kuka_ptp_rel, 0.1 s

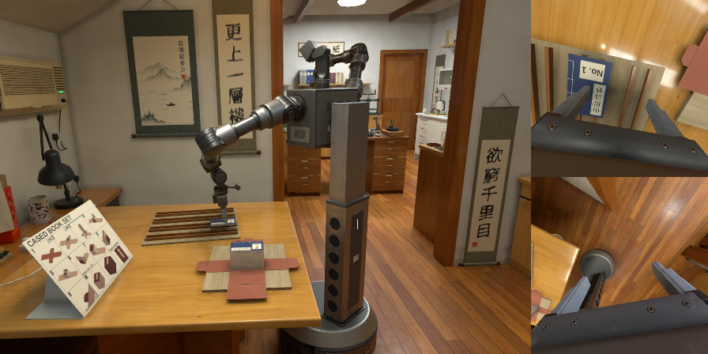R joints -14 139 20 109 -70 43 132, 416 -451 579, 0 0 -100, 0 -100 0, 110. L joints 32 72 -71 109 -59 -20 -10, 294 453 85, -6 -8 -99, -80 60 -1, 98. Torso joints 859. Base. Camera -1046 1444 706, 70 -67 -25, -69 -72 -2

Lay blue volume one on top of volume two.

R: PTP_REL {A1 0.04, A2 -0.06, A3 0.01, A4 0.12, A5 0.01, A6 -0.07, A7 0.09}
L: PTP_REL {A1 1.74, A2 -2.74, A3 0.11, A4 -3.69, A5 -1.76, A6 1.64, A7 -0.20}
